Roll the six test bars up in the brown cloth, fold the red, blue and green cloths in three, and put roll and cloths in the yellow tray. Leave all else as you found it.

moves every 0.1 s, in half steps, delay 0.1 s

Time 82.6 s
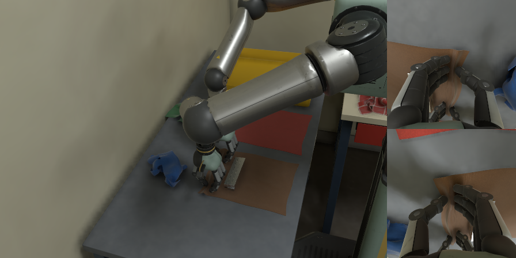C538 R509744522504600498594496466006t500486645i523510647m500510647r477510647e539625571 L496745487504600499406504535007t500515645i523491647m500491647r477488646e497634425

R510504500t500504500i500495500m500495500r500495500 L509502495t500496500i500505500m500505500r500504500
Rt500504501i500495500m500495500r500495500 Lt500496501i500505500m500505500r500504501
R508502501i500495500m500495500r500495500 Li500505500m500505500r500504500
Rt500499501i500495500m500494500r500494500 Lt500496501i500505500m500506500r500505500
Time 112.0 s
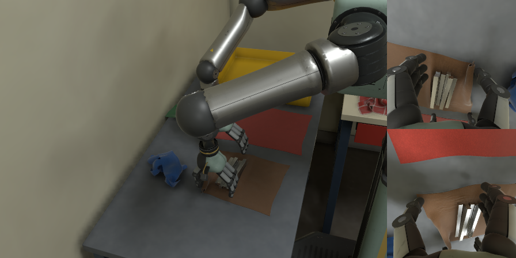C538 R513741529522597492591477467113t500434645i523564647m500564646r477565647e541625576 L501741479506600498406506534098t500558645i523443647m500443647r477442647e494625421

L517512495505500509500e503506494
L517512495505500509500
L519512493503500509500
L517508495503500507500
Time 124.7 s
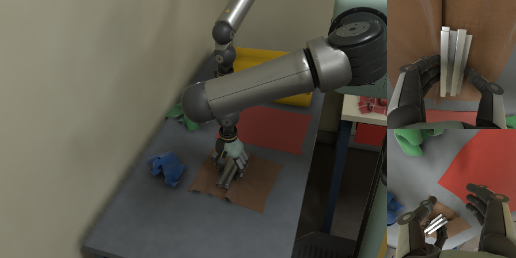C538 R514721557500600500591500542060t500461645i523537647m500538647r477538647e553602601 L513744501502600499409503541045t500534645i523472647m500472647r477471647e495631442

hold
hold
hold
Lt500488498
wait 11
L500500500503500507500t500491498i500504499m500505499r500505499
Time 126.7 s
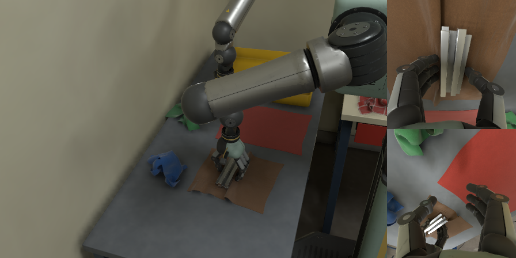C538 R514721557500600499591500542060t500461645i523537647m500538647r477538647e553602601 L514744501497600501409497541071t500545645i523456647m500456647r477456647e495632441

L509500495t500510500i500487499m500487499r500489499
Li500492499m500492499
Lt500501500i500494499m500494499r500497500
L502500498r500501500
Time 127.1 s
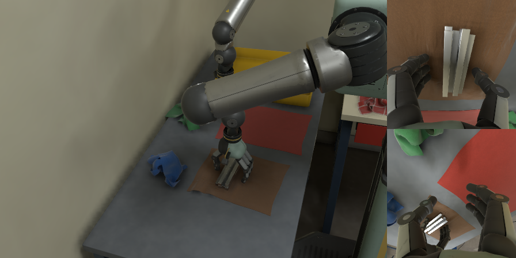C538 R514721557500600500591500542060t500461645i523537647m500538647r477538647e553602601 L514744501497600501409497541087t500551645i523447646m500447646r477449646e496632441

Li500498500
L502498498i500502500m500502500
R503500496500498500500 L500484498i500504501m500504501
R501500492500494500500 L499468496500502498500e492474499
R500500486500492500500 L497450493499508496500e487462492
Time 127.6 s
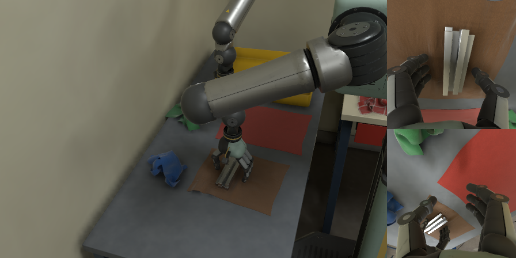C538 R514721556500600499590500544060t500461645i523537647m500538647r477538647e553602601 L514740500498600501409498542084t500551645i523449647m500449647r477450646e495629440

R499502484502492500500 L496440489497512495500i500501500m500501500e488460490
R499502482502490500500 L487452482498520498500e489464482
R499502482500490500500 L478470476500528500500
R499502482500490500500 L476480472500532500500
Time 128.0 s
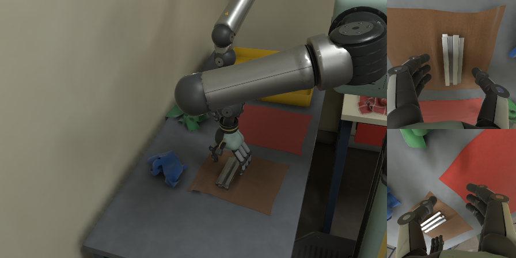C538 R514722553500600500587500550060t500461645i523537647m500538647r477538647e550603598 L511732497499600500416499554084t500551645i523450647m500450647r477450646e492622436

R499502482500490500500 L476482472500532500500
R501502484500490502500 L476484474500532500500
R501502484500490502500 L476484474500532500500
R501502484500490500500 L474482471498532500500
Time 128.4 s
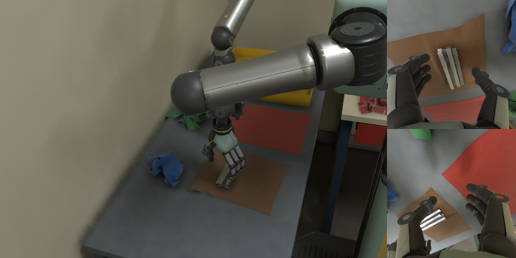C538 R513722549500600500582500557060t500461645i523537647m500538647r477538647e548603596 L505728490500600501434499575084t500551645i523450647m500450647r477450646e491617430

R499502482500490500500 L476482472498532500500
R499502482500490500500 L474482473500530500500
R499502484500490500500 L476482474500530500500
R500500486500492500500 L481486479500524500500
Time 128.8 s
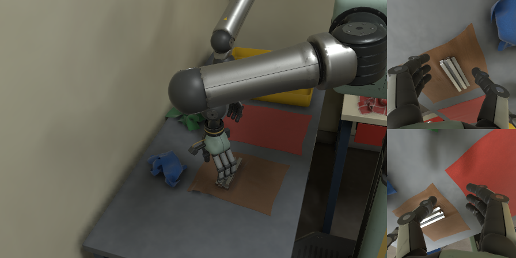C538 R512723545500600500578500562060t500461645i523537647m500538647r477538647e546604593 L500725485500600500450500587084t500551645i523450647m500450647r477450646e491612424

R502500490 L489490484500518500500
R503500496500498500500 L495494491500510500500
R502498500 L500496498
hold
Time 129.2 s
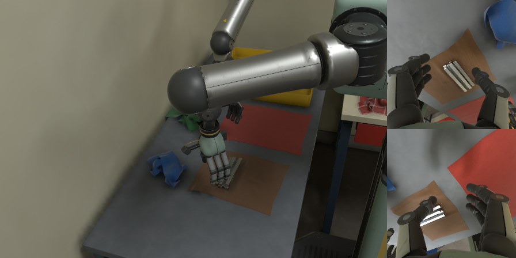C538 R512723544500600500577500564060t500461645i523537647m500538647r477538647e546604592 L498723483500600500458500591084t500551645i523450647m500450647r477450646e491610421

R502498500
Lr500499500
Lt500504501i500492500m500497501r500493500
Lt500512502i500479498m500489502r500477498
Lt500518501i500458489m500481501r500463492
Lt500517500i500460486m500481499r500459486
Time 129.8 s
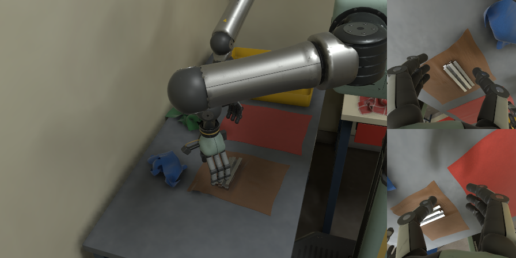C538 R512723544500600500577500564060t500461645i523537647m500538647r477538647e546604592 L498723483500600500458500591104t500561647i523429645m500439648r477430645e491610421

Lt500515498i500473488m500487498r500470485
Lt500509498i500488492r500483489
Li500492494r500492494
Li500494495
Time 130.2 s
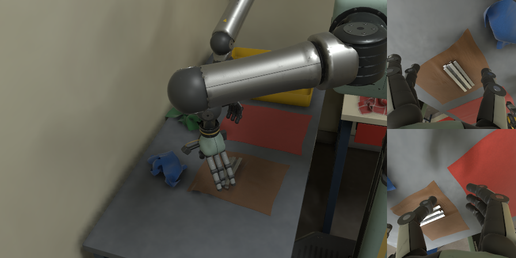C538 R512723544500600500577500564060t500461645i523537647m500538647r477538647e546604592 L498723483500600500458500591126t500574645i523403633m500427647r477400631e491610421

Ri500501500r500501500
Rt500494501i500510501m500505501r500509501
Rt500486503i500528500m500517503r500528500
Rt500471502i500553490m500526502r500546493
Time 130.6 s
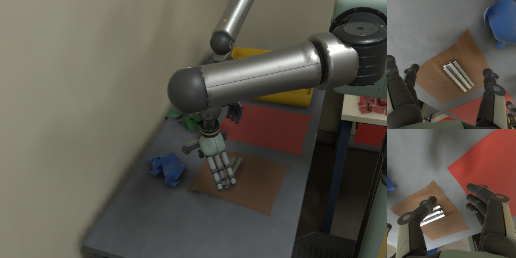C538 R512723544500600500577500564070t500456646i523547648m500544648r477547648e546604592 L498723483500600500458500591126t500576645i523398629m500426647r477397629e491610422

Rt500469499i500547487m500526500r500552484
Rt500476497i500533486m500521497r500533488
Rt500488497i500518488r500519489
Rt500493498i500511492r500509493
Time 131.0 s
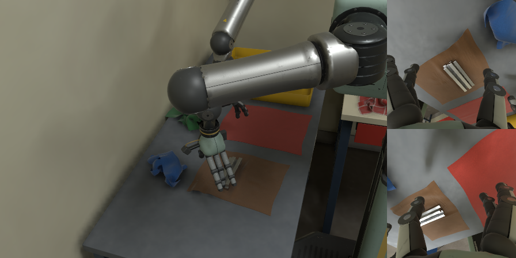C538 R512723544500600500577500564124t500429646i523594636m500570648r477595635e546604592 L498723483500600500458500591126t500576645i523397629m500426647r477397629e491610422

Rt500497499r500507494
Rt500500499m500499500 Lt500498500m500502500
R500500498500498500500t500506500i500501499m500495500 L500500500500504500500t500494500m500505500
R499500496500496500500t500509500m500491500 L496500501500508500500t500491500m500508500
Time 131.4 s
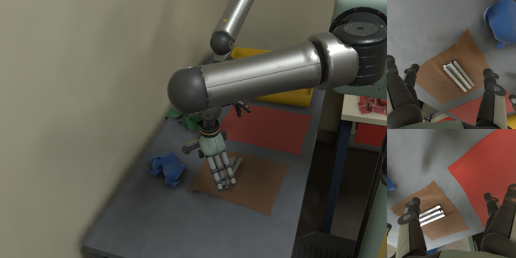C538 R512723544500600500576500565126t500427645i523602629m500571647r477602629e546604592 L498724483500600500459500591126t500573645i523397629m500429647r477397629e491610422

R495502493500492500500t500510500m500490500 L494502501500512502500t500489500m500510500
R493502493500490502500t500510500m500489500 L491502503500516502500t500489500m500511500
R491504492500490502500t500508500m500489500 L489502502500518500500t500491500m500511500
R491504492500490500500t500506500m500489500e495514491 L488502502500518500500t500493500m500511500
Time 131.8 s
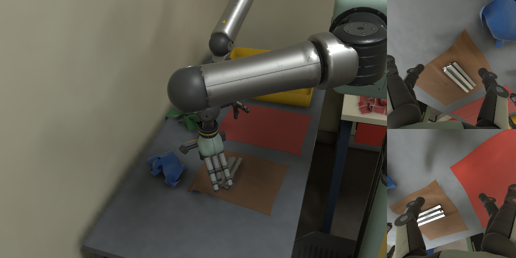C538 R510724543500600500572501569102t500439646i523602629m500558647r477603629e544604590 L495724483500600500469500595102t500561645i523397629m500442647r477397629e491610422

R493504493500490500500t500506499m500489499e499518496 L490502500500516500500t500494500m500511500
R493502493500490500500t500506499m500489499e497516493 L489502502500516500500t500494500m500511500
R493502493500490500500t500507499m500489500 L489502502500518500500t500493500m500511500
R491502490500490500500t500508500m500489501 L489500502500518500500t500492500m500512500
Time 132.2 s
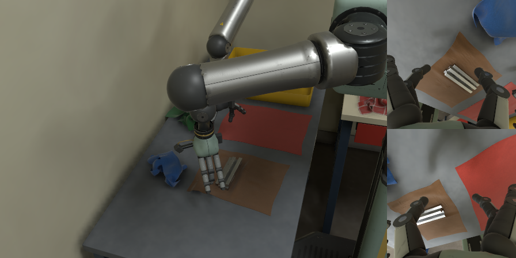C538 R509725541500600500567500574085t500444645i523602629m500547646r477603629e544607588 L493725484500600500480500598085t500556645i523397629m500453647r477397629e491609423

R493504491500490500500t500509500m500488501 L490500500500516502500t500491500m500512500e498492512
R493504491500490502500t500509500m500488500 L490502500500516502500t500491500m500512500
R493502493500490502500t500509500m500488500 L491502503500518500500t500491500m500512500
R493502493500490500500t500509500m500488500 L491502503500518500500t500491500m500512500
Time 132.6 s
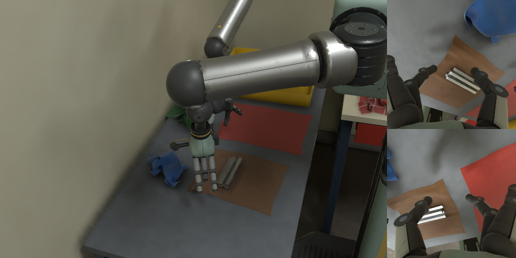C538 R506726539500600499562501579063t500453645i523602629m500533647r477603629e542608586 L490726484500600500493500600063t500547646i523397629m500467647r477397629e491608425

R493504493500490500500t500509500m500494500 L489502502500518500500t500491500m500506500
R493504493500490500500t500510500m500494500 L489502502500516500500t500491500m500506500
R491504492500490500500t500511500 L489502502500516500500t500490500
R491504490500490500500t500512500 L490502500500518500500t500489500
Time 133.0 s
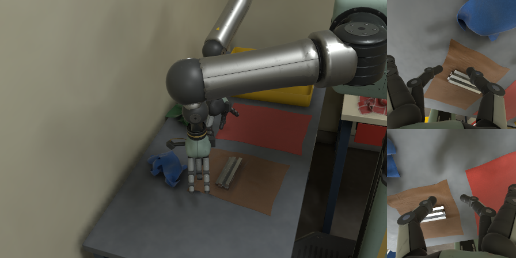C538 R504727537500600499555500583044t500463645i523602629m500524647r477603629e541608583 L488727485500600500506500600044t500537646i523397629m500476647r477397629e490607426

R491506490500490500500t500512500 L489504502500518500500t500488499
R492510488500490502500t500505499i500499501m500491498r500499501 L489506504500516500500t500496499i500501501m500506499e501514506
R492514488500490502500t500501500i500501500m500499500r500500501 L488512508500516500500t500491497i500504504m500515495r500503502e501522504
R492516488500492500500t500503500m500501500 L488520508500518500500t500497500i500499500m500499500r500500499e502526512
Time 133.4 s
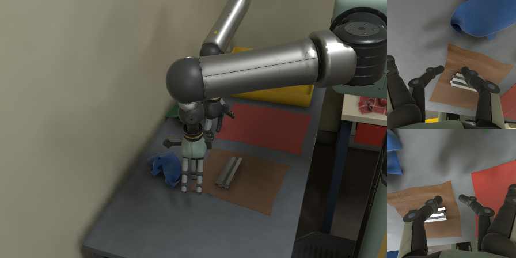C538 R502729535500600499549501587028t500473645i523602629m500519646r477602629e539610579 L485728485501600500518500598030t500528645i523398629m500480646r477397629e490609427

R492518488502492500500 L488524512500518502500t500497500i500499499m500495501r500499499e501518520
R490518488502492502500 L488522512500516502500t500499501
R494522489500492500500r500501499 L488524510500516500500
R492516488500494500500 L488520512500516500500i500497497
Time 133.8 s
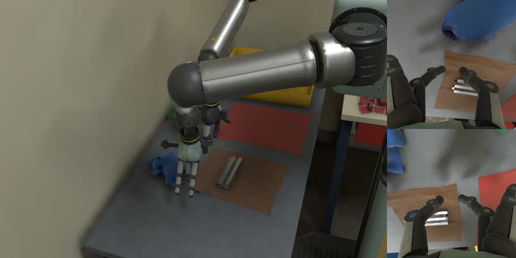C538 R500734533500600500543500590028t500476645i523602630m500522647r477601630e538613575 L482733487500600500531500595028t500524645i523400631m500479647r477397629e491613432

R493514491500494500500 L490518509500514500500
R495508493 L495512507500510500500
R500504498 L497506504
L502502502502502502500
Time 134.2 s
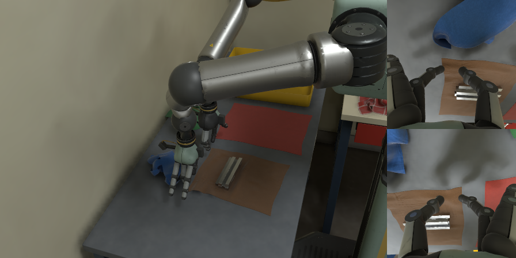C538 R498737531500600500540500591028t500476645i523602630m500522647r477601630e537615572 L479737489501600500540500592028t500524645i523400631m500478647r477397629e491615435

hold
hold
R502506500500496500500 L502504500498500500500
R502514500500492500500 L504514503498502500500e505522509
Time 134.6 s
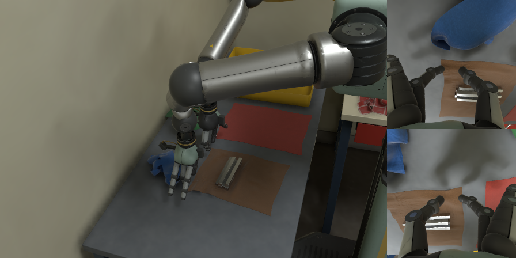C538 R498737531500600500539500592028t500476645i523602630m500522647r477601630e537615572 L479738489500600500540500592028t500524645i523400631m500478647r477397629e491615435

R502524498502490500500 L503524505498504500500e507536507
R500530498502488500500e499532482 L503530505498506502500
R503528496502490500500e502534486 L503528505
R502518500502492500500e504526490 L503518505
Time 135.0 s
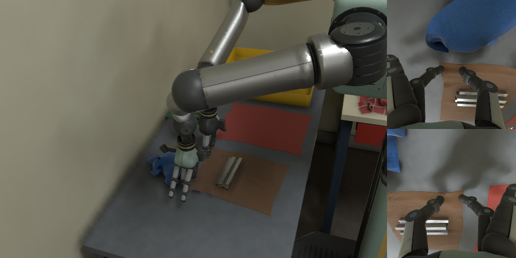C538 R498743530501600501532499595028t500476645i523602630m500522647r477601630e537620569 L479744490500600499543501590028t500524645i523400631m500478647r477397629e492621437

R502508500 L504508503500502500500
hold
L502502500
hold
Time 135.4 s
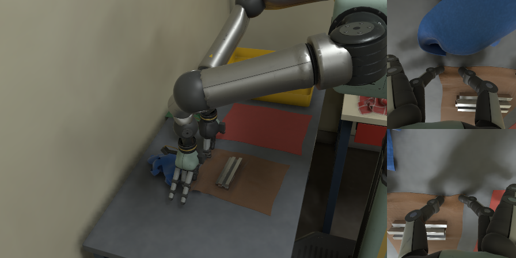C538 R498744530501600502530498595028t500476645i523602630m500522647r477601630e537622568 L480745491500600499544501590027t500523645i523400631m500478647r477397629e492622438

R502500500t500502500i500501499m500498500 Lt500499500i500498498m500502500
R502500498t500505500m500495500 L504502501t500496500m500505500
R501500496 L506502503
R501500496t500505500m500495500 L505502505m500505500
R501500496t500505500m500495500 L505502505t500496500m500505500
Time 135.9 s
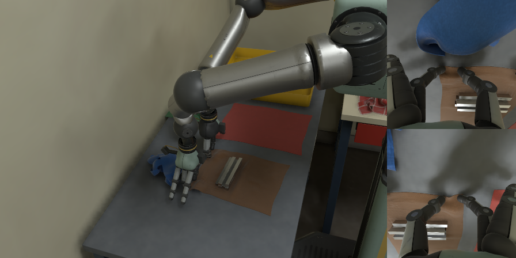C538 R498744529501600502530498595019t500480645i523601630m500517646r477601630e537622568 L480745491500600499544501590019t500519644i523400632m500483646r477397629e492622438

R501500496t500505500m500495500 Lm500505500
R501500496t500505500m500495500 L506502503t500497501m500505500
R501500496t500505500m500495500 L505502505t500497501m500504500
R501500496t500505500m500495500 Lt500497501m500504501
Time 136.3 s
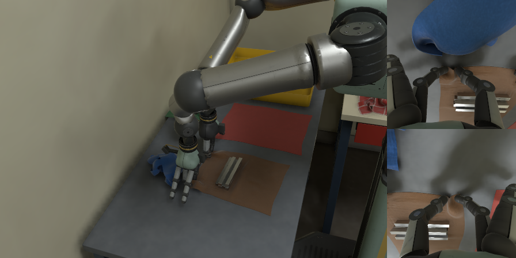C538 R497744528501600502530498595010t500484645i523601630m500512646r477601630e537622567 L480745492500600499544501590011t500516644i523400632m500488646r477397629e492622439

R503500496t500505500m500495500 L506502503t500497500m500504500
R503500496t500506500m500495500 L506502503t500496500m500505500
R501502496t500506500m500495500 L505502505m500505500
R501502496t500506500m500495500 Lt500497501m500505500
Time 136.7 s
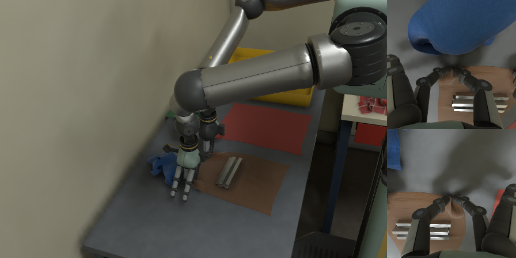C538 R497744527501600502530498595001t500489645i523601630m500508647r477601630e537622566 L481745493500600499544501590002t500512644i523400632m500492647r477397629e492622440

Rt500502499m500498499 L504502503t500497501m500505500
Rt500510496i500499500m500486494r500500499 Lt500496500m500501499
Rt500518491i500497503m500474486r500497502 Lt500495500m500501499
Rt500523487i500494505m500467479r500494505 Lt500498499m500504498
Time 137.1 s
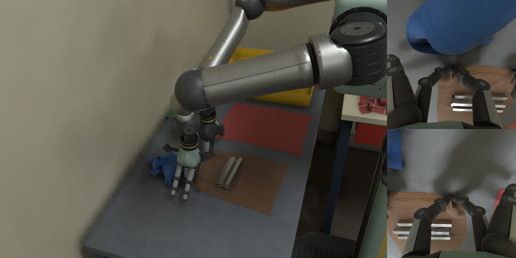C538 R497744527501600502530498595000t500490646i523600632m500508647r477600632e537622565 L481745494500600499544501590001t500510645i523400632m500492647r477397629e493622440

R502500500i500494505r500494505 L502502498t500492496i500499499m500516493r500503503
R506494499499502504500i500493505m500467480r500495503 L505496495501498504500t500485492i500502501m500528486r500506505
R510484500501506508500r500496503e506500523 L509486493503496507500t500480489i500505504m500534480r500506505
R514470498502510512500i500496503e510500536 L515472492507496509500i500506504r500506505
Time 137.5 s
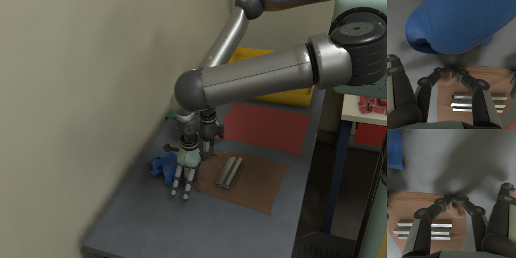C538 R497744527499600501531499595000t500490645i523592638m500507647r477591638e537622568 L481744493498600500543501590000t500510645i523403634m500493647r477401632e492621438

R519462495502512514500i500495503r500495503e510490538 L522462492508496514500i500504503r500506505
R526462492503508517500r500498501e507486530 L528464489508496515500i500503502r500506505
R530468491505504517500i500498501e505484521 L531468487507498517500r500507505
R534472490507502517500i500497501r500498501 L533472487505500517500
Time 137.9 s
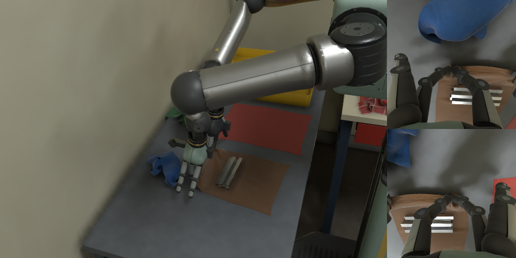C538 R502736525486599505538501593000t500490645i523587641m500507647r477588641e539619575 L487737491486599506541500591000t500510645i523412641m500494647r477408638e491617429

R535474488507500517500i500497502r500496502 L533472487505500517500i500499499
R537480486507500519500i500496502 L535478486507500519500r500502501
R540488489508500522500i500496502r500496502 L541486485508500522500r500502501
R545492487508500522500i500498501r500496502 L543492485508500524500r500503501
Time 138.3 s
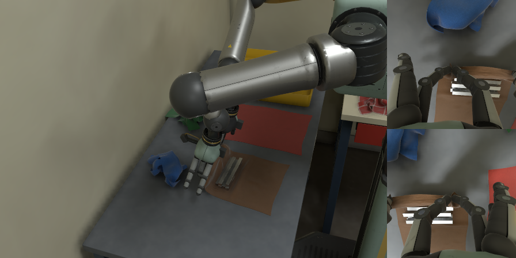C538 R508732523474596509538501593000t500490646i523583643m500507647r477584642e539618575 L492732489475596510541501591000t500510645i523415643m500494647r477412640e492616424

R545496485508500522500i500498501r500496502 L543494485508500524500r500504502
R543502487510500522500i500498501 L539502484508500524500r500504502e509536483
R543510487510500522500r500497501 L539508484508500524500r500505503e515550474
R539512486508502522500 L539512484508500524500r500505502
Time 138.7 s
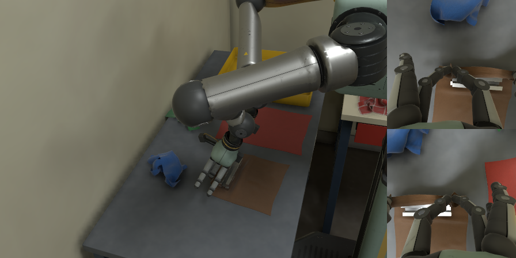C538 R517731520458589515537502593000t500490646i523581644m500507647r477580644e537623567 L501732485458589516541502591000t500510645i523416643m500494647r477416642e494624420

R539516488508502524500i500499500r500498501 L539516486508500524500
R540520491510500524500i500499500e504556428 L539520486508500524500
R540524489510500522500i500499500e501542399 L537522486507500521500r500502501
R532520489507500517500i500498501r500499500e496508382 L529522483505498517500t500479489e502508606
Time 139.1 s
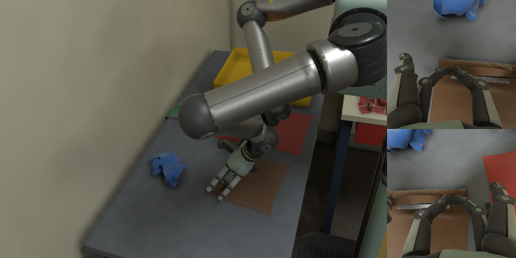C538 R524735517444580520537502593000t500490646i523579645m500507647r477578645e538633551 L509735482444580521540503592000t500510645i523416643m500494647r477421644e494627430

R521512493504500513500e495484386 L520514489504500515500e508520607
R510504502503502507500e498484431 L508504499503502509500e511516565
R505500505502502502500e500494478 Le506508515
hold
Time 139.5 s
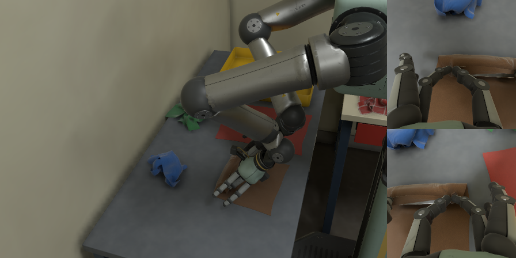C538 R527737516437574522536503593000t500490646i523578645m500507647r477577645e537631535 L512738481438574524540504592000t500510645i523416643m500494647r477422645e495630445

hold
R510504502497500493500 L505502497497498495500
R516506501493498491500e493494543 L511504494495498491500
R518508503492496488500e495496556 L514508490494498489500m500532479e492490478
